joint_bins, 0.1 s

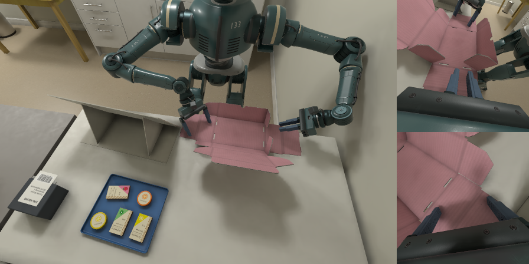R joints 70 43 -95 128 -138 58 48, 396 -42 18, 40 43 -81, 73 -68 0, 108. L joints 49 82 -65 96 139 -73 83, 375 318 70, -5 -80 -59, -100 7 -1, 18. Torso joints 328. Base. Camera 891 44 738, -54 -10 -83, -16 99 -1

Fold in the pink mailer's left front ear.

128 128 128 128 128 128 128 251 128 128 128 129 127 128 130 135 128 128 128 128
